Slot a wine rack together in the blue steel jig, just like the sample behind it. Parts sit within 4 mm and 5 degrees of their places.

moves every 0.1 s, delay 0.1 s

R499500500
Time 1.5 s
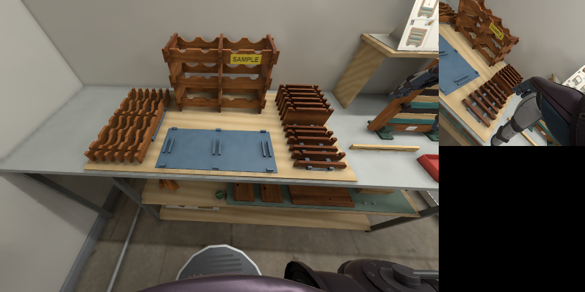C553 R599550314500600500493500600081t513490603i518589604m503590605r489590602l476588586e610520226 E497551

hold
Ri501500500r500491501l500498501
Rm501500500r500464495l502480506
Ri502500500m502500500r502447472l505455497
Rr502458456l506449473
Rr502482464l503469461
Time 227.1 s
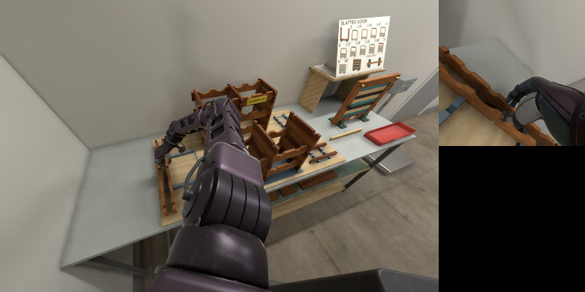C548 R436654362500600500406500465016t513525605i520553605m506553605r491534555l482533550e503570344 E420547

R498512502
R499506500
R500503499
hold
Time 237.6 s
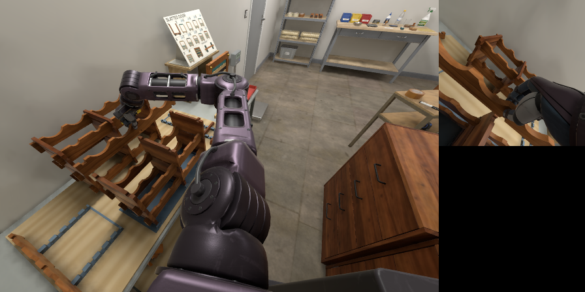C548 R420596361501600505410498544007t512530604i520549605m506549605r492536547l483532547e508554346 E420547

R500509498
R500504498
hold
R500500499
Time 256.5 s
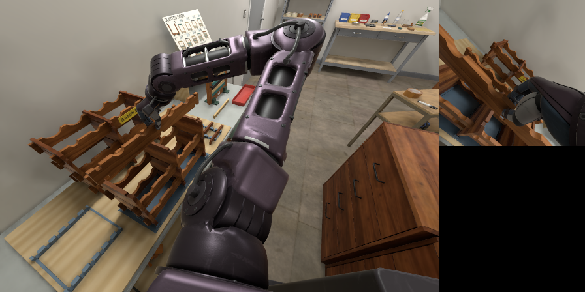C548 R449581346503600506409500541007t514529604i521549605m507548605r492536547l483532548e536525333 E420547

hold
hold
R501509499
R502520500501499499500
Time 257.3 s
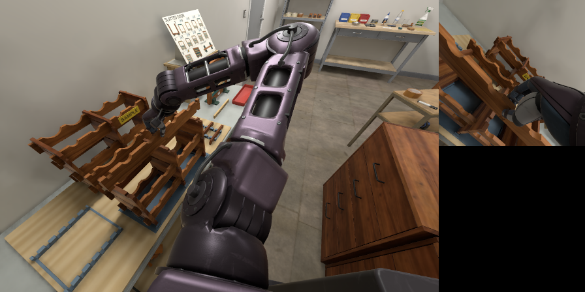C548 R451591347504600507408501539007t515529604i521549605m507548605r492536547l483532548e535527334 E420547

R500521498
R500515498
R500508499
R499503499
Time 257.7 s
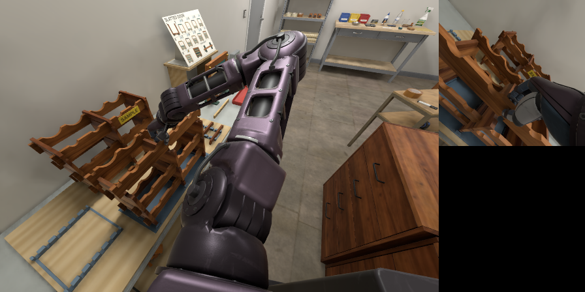C548 R451600347504600508408501538007t515529604i521549605m507548605r492536547l483532548e533530336 E420547

R499500499
hold
hold
hold
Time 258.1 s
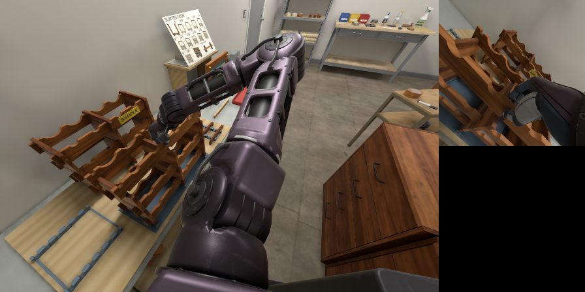C548 R451601347504600508408501538007t515529604i521549605m507548605r492536547l483532548e533530336 E420547

hold
hold
R499501498500499500500
R498502498
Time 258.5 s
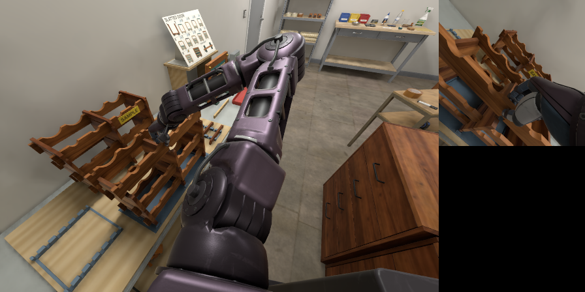C548 R451601347504600508408501538007t515529604i521549605m507548605r492536547l483532548e533530336 E420547

hold
hold
hold
hold
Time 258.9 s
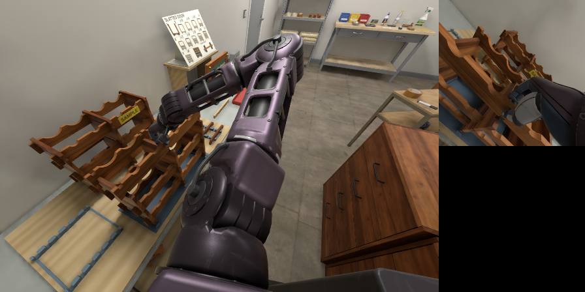C548 R451602347504600508407501538007t515529604i521549605m507548605r492536547l483532548e532531337 E420547

hold
hold
R500503498
R500506498501500499500
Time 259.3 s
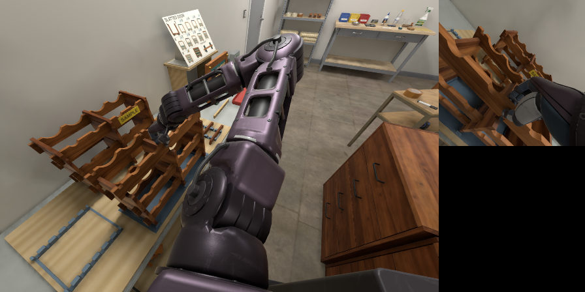C548 R451602347504600508407501538007t515529604i521549605m507548605r492536547l483532548e532531337 E420547

R500508498
R500508499
R499507499
R499507499
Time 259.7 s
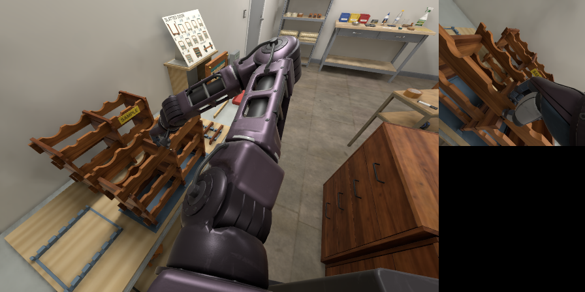C548 R451605347505599509407501537007t515529604i521549605m507548605r492536547l483532548e532532338 E420547

R499507499
R499507499
hold
hold
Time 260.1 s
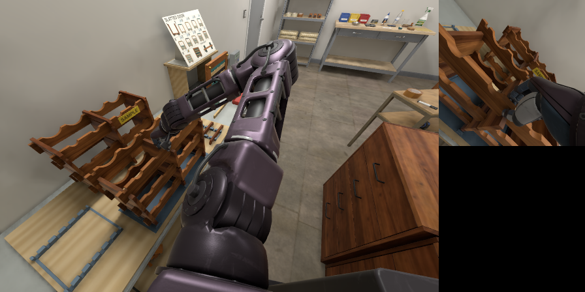C548 R451608347505599509407501537007t515529604i521549605m507548605r492536547l483532548e530534338 E420547

hold
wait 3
Rt497493500i500505500m501505500l500498501
Rt497490499m501505499
Rt498490499m502505499l501498501
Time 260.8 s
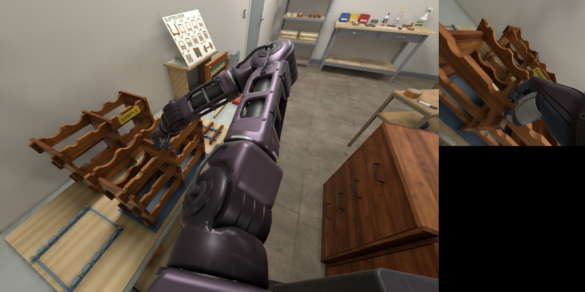C548 R451608347505599509407501538008t514529604i521550605m507549605r492536547l483531548e530534339 E420547

R499501498t499494500i500505500m501505500l501499502
Rt500501501i499503500m498504501
R499500499t500503501i498501500m498502501
Rt500504501m498500501
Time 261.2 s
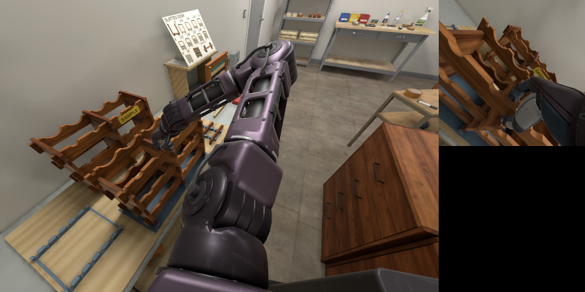C548 R451609346505599509407501538023t512520603i520556605m508555604r492536547l483529550e530534339 E420547

Ri498500501m498500501
Rm498500500
Rm498500500
hold
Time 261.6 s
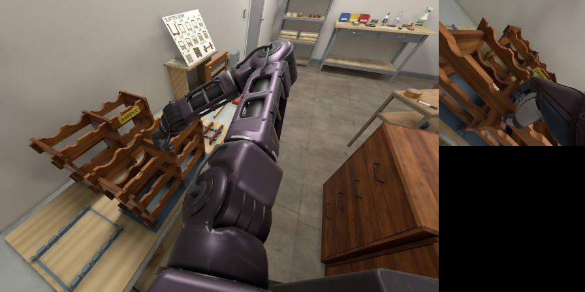C548 R451609347505599509407501538020t512523604i518556606m505556605r492536547l483529551e530534339 E420547

hold
R499493499t501502500i502498500m501499500r500497509l499504499
R500486498t501508498i502495499m501497499r500498507l499503499
R500479498t501503499i502498499m501499499r500499507
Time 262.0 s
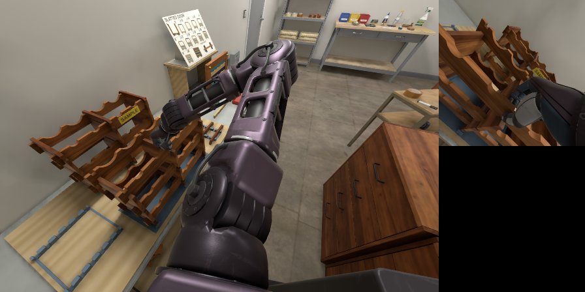C548 R451607347505599509407501538018t512525604i519555606m504555605r492534551l483531550e530534338 E420547

R500475498t500499500i501500500m501499500r500500502l500501500
R499474499
R499477499
R499485499
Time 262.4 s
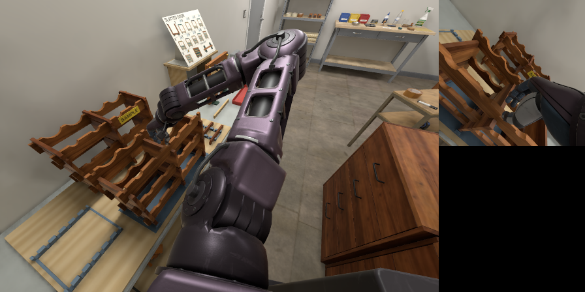C548 R451597347505599509407501538016t513526604i520554605m506554605r492534555l482533550e533529336 E420547

hold
hold
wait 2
B500500499
B499496498
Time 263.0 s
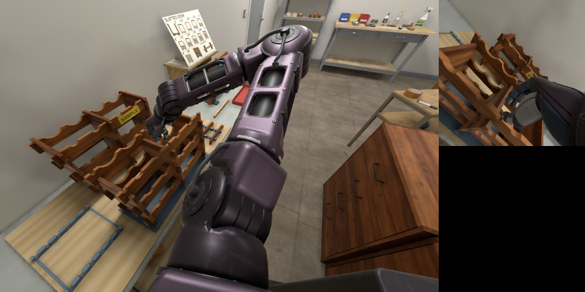C548 R451595347505599509407501538016t513525604i520554605m506554605r492534555l482533550e533527335 E420547

B498490497
B497482495
B496474493
B494467491
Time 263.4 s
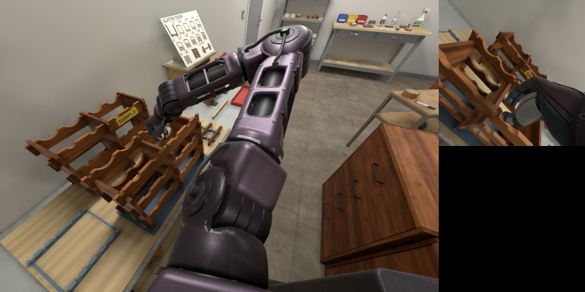C548 R451595347505599509407501538016t513525604i520554605m506554605r492534555l482533550e534527336 E420547

B492461489
B491456487
B491451486
B490447485
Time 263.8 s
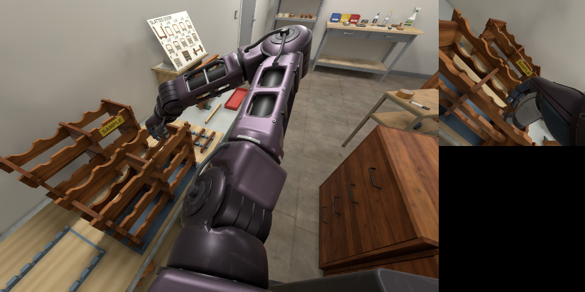C548 R451595347505599509407501538016t513525604i520554605m506554605r492534555l482533550e534527335 E420547

B489444484
B489442483
B489441483
B489441483
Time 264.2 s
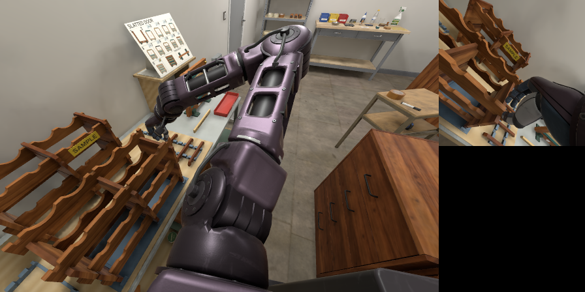C548 R451595347505599509407501538016t513525604i520554605m506554605r492534555l482533550e534527335 E420547

B489442484
B489444484
B489447485
B490452486
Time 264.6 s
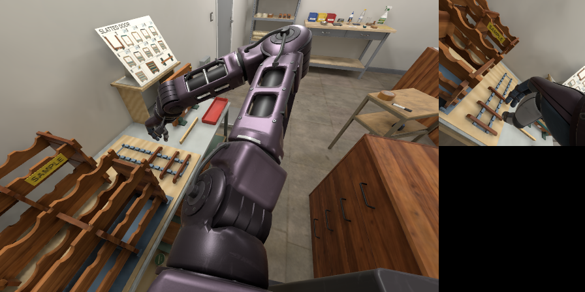C548 R451595346505599509407501538016t513525604i520554605m506554605r492534555l482533550e534527335 E420547

B492457488
B493462489
B494468491
B496475493
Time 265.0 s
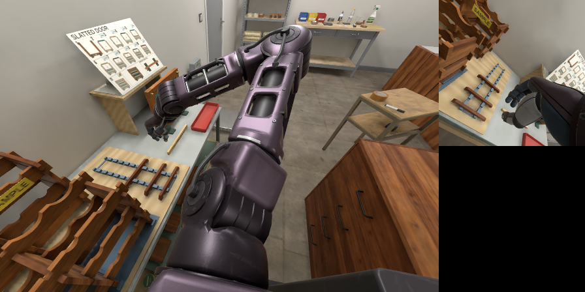C548 R451595346505599509407501537016t513525604i520554605m506554605r492534555l482533550e533527335 E420547

B497483495
B498490497
hold
hold
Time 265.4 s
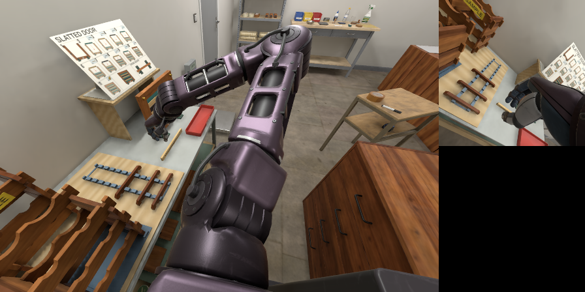C549 R451595346505599509407501538016t513525604i520554605m506554605r492534555l482533550e533527334 E420547

hold
hold
hold
hold
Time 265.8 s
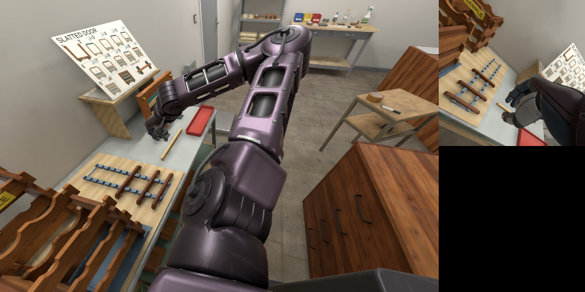C548 R451595347505599509407501538016t513525604i520554605m506554605r492534555l482533550e534527335 E420547

hold
hold
E506500
E526501
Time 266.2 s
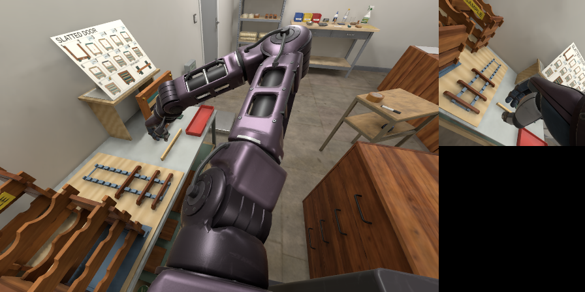C548 R451595346505599509407501538016t513525604i520554605m506554605r492534555l482533550e533527335 E420547

E556502
E591504
E621505
R499500499 E641506
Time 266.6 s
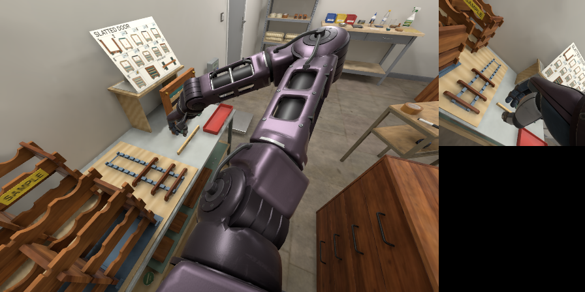C549 R473595354507599508416501554016t513525604i520554605m506554605r492534555l482533550e552527327 E430547

E648506
E643505
E625504
E596503
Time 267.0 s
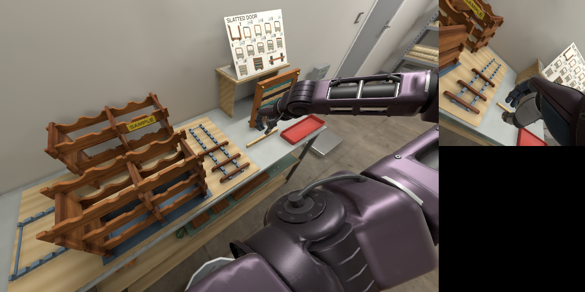C550 R549594348510599503461501592016t513525604i520554605m506554605r492534555l482533550e599527282 E465549

E560502
hold
hold
hold
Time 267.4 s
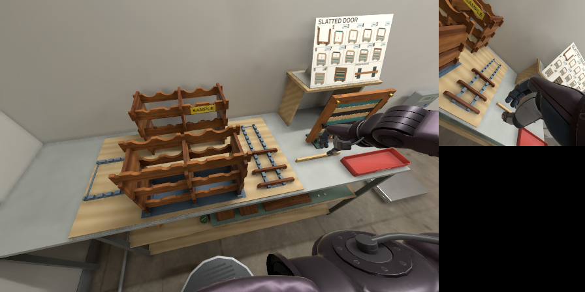C551 R585594327510599500493501600016t513525604i520554605m506554605r492534555l482533550e611527247 E484549

hold
hold
hold
R496511503
R492525507
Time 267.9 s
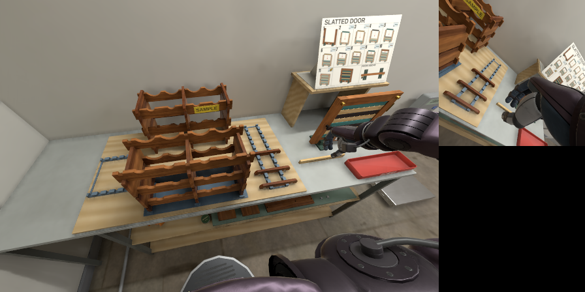C551 R586594325510599500495501600016t513525604i520554605m506554605r492534555l482533550e611527246 E485549

R489541511
R487549513
R486555513
R486555513
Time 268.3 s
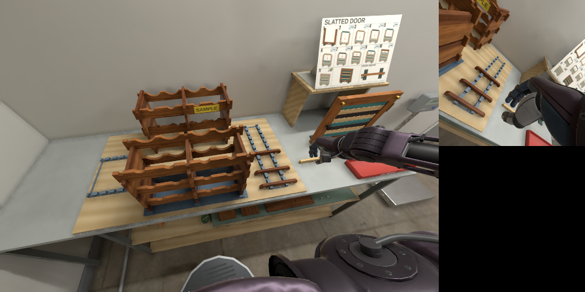C551 R582612330510599499494501600016t513525604i520554605m506554605r492534555l482533550e613536255 E485549

R486556512500499501500
R486556512500497502500
R487555511501493505500
R489554510501490507500
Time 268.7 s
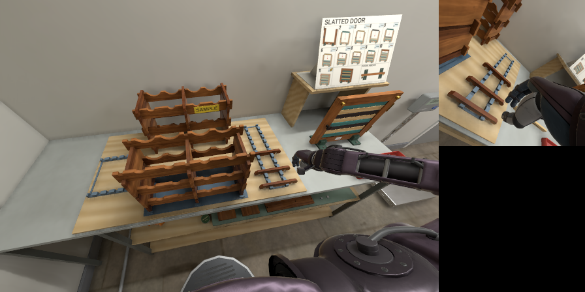C551 R577635335508600499491502600016t513525604i520554605m506554605r492534555l482533550e612551267 E485549

R490550508501492506500
R491545507500495504500
R493538505
R495530504
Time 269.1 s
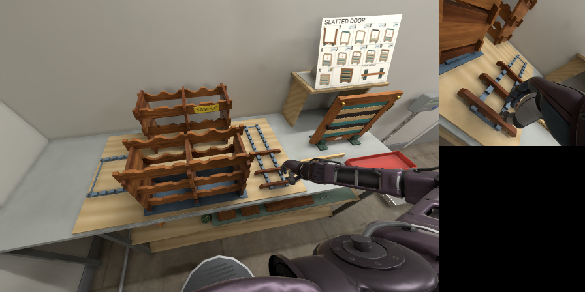C551 R573655338500600499481501598016t513525604i520554605m506554605r492534555l482533550e608564275 E485549

R497521502
R498514501
R499507500
R499504500
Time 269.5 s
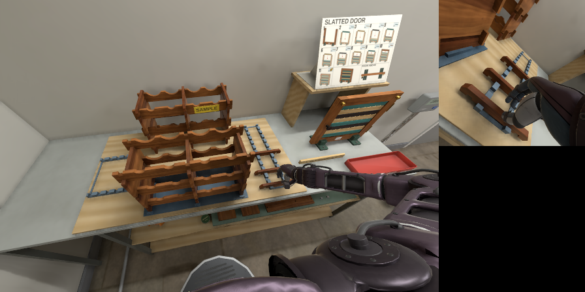C551 R572663339500600500481500598016t513525604i520554605m506554605r492534555l482533550e606572278 E485549

hold
hold
hold
R499506499501500500500
R499513498
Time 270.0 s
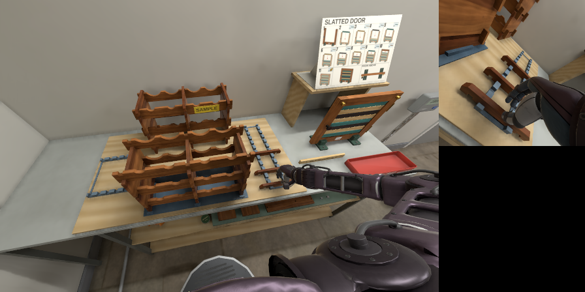C551 R572664339500600500481500598016t513525604i520554605m506554605r492534555l482533550e605573278 E485549

R499516499
R499515500
R499514499
R499513499
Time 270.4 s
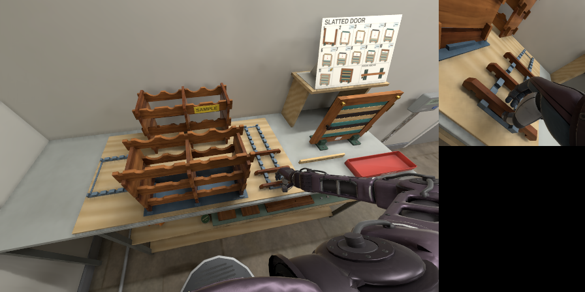C551 R572669339500600500481500598016t513525604i520554605m506554605r492534555l482533550e604577278 E485549

hold
R499502499
R499500500500500500500
hold
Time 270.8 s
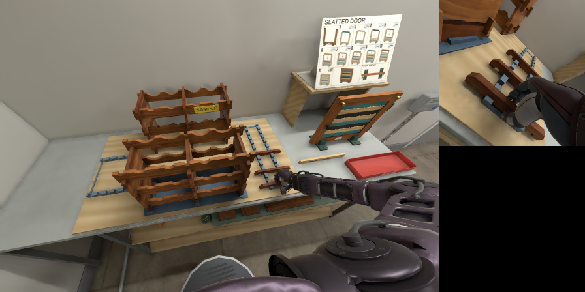C551 R572673339500600500481499598016t513525604i520554605m506554605r492534555l482533550e603580278 E485549

hold
R500499499t500503501i500494500m500496501
hold
Rt500504500i500494500m500495500
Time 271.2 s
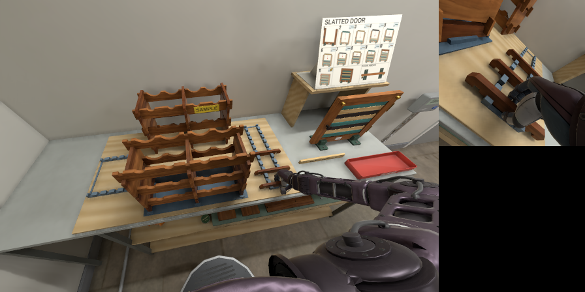C551 R572673339500600500481500598014t513526604i520553606m506553605r492534555l482533550e603580278 E485549

Rt500504500i500498500m500494500
Rt500502499i499498499m500498499
Rt501511496i498494497m499495497
Rt502520492i498490496m499492495r500500498l500500498
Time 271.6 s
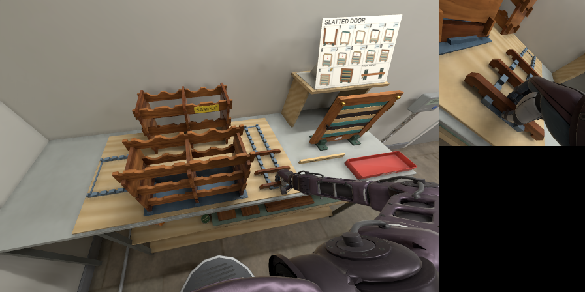C551 R572673339500600500481500598009t513527605i520549606m506549606r492534555l482533550e603580278 E485549

Rt503526489i498487495m499489494
Rr500500497l501500498
Rt503524490l501500498
Rr500500498
Rr500500498l500500498
hold
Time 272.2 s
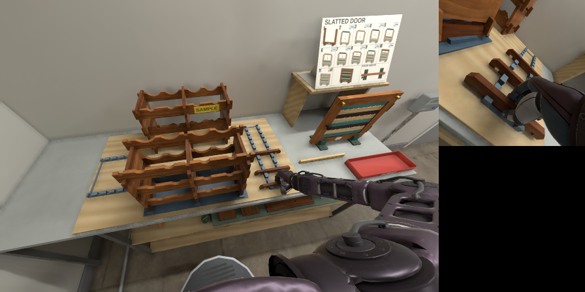C551 R572673339500600500481500598007t513529604i521548605m506548605r492534551l483533546e603580278 E485549

R499498500r500500498l500500498
R499491500
R498482500500499500500r500501498l500501498
R494470498500498500500
R490460497500496500500
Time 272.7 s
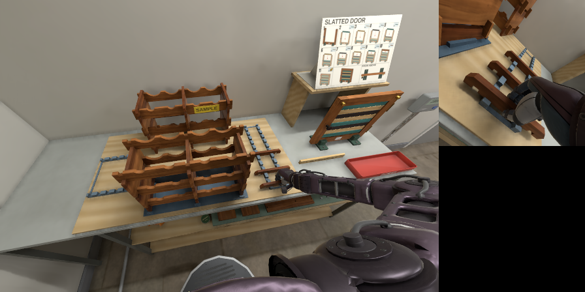C551 R572670339500600500481500598007t513529604i521548605m506548605r492534549l482533544e604577278 E485549

R486455496500490500500
R483454496500484500500r499501499l500501499
R482458496500481500500
R483463497500480500500
